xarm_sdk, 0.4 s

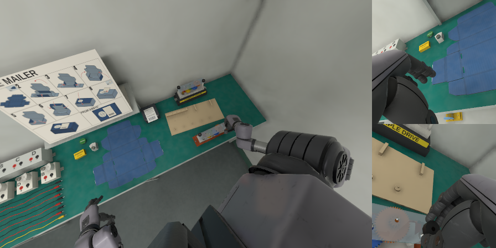R 193 -460 922, 0 -1 -100, 70 -71 1, 17, tips 15 29 124, 22 61 125, 5 62 126, -12 42 56, -28 40 51. L 381 347 1005, 0 0 -100, -100 0 0, 96, tips 15 12 123, 26 -105 124, 5 -106 125, -16 -106 122, -40 -102 103. Base. Camera 197 -42 1729, 24 -27 -93, -74 -67 0
right.set_servo_cartesian([192.7, -459.6, 922.4, 179.7, 0.4, 44.4])
right.set_gripper_position(150)
right.move_thumb(15.0, 29.3, 124.2)
right.move_index(21.7, 60.9, 125.5)
right.move_middle(5.0, 61.7, 125.8)
right.move_ring(-11.7, 42.0, 55.8)
right.move_little(-27.7, 39.9, 51.2)
left.set_servo_cartesian([381.0, 347.3, 1005.3, -180.0, 0.0, -90.0])
left.set_gripper_position(850)
left.move_thumb(15.0, 12.0, 123.1)
left.move_index(25.9, -105.4, 124.4)
left.move_middle(5.0, -106.2, 125.3)
left.move_ring(-16.1, -106.3, 121.7)
left.move_little(-39.7, -102.0, 103.2)
base.move(0.0, 0.0, 0.0)

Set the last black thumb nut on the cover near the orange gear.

right.set_servo_cartesian([191.8, -458.5, 920.6, 180.2, 0.4, 44.4])
right.set_gripper_position(23)
right.move_thumb(17.0, 46.3, 119.2)
right.move_index(20.7, 53.5, 123.0)
right.move_middle(5.0, 52.6, 122.4)
right.move_ring(-11.5, 41.7, 56.2)
right.move_little(-27.3, 39.5, 51.3)
left.set_servo_cartesian([381.0, 347.5, 1005.3, -180.0, 0.0, -90.0])
